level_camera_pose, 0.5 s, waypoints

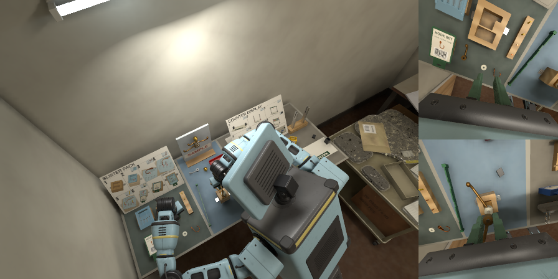R -59 1230 512, 0 100 -2, 88 0 47, 21. L -305 1202 333, -1 100 0, 80 1 60, 24. Base. Camera 1394, -9 82 56, 99 11 0
R485808378500600498588500547021 L424801333499600500580501560024 B500500500

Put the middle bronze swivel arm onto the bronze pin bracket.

R485810378500600498588501547000 L424801333499600499580501561024
